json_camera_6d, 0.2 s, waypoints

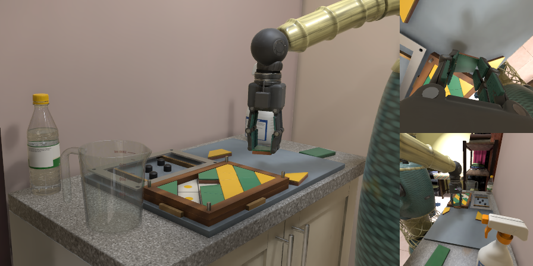R 158 24 998, -2 97 22, 92 10 -37, 43. Camera 339, 3 -97 -23
{"arm": {"position": [0.158, 0.024, 0.998], "rotation": [0.385, -0.200, 0.901, 0.923, 0.104, -0.372], "gripper": 0.043}}

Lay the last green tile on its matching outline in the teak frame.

{"arm": {"position": [0.120, 0.032, 0.960], "rotation": [0.295, -0.201, 0.934, 0.955, 0.084, -0.283], "gripper": 0.033}}
